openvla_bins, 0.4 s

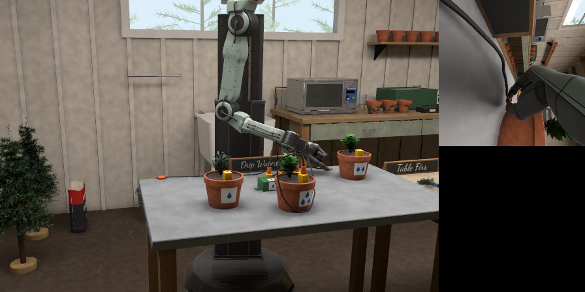R 511 103 1944, 75 66 1, 23 -28 93, 0, tips 17 42 148, 26 71 150, 8 53 78, -13 50 70. Base. Camera 543, 0 -98 -21

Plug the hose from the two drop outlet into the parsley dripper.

122 97 117 149 138 151 0 128 122 131 126 135 131 128 129 127 128 129 127 128 128 128
